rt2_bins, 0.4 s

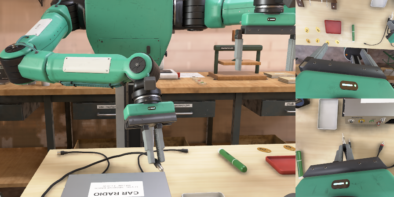R 663 116 57, 47 17 -87, 33 -94 0, 11. L 547 370 249, 0 0 -100, 0 -100 0, 110. Camera 1288 127 331, -97 -5 -22, -5 100 0

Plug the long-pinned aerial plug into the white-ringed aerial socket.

0 140 120 126 129 126 89 254 128 128 128 128 128 128 0
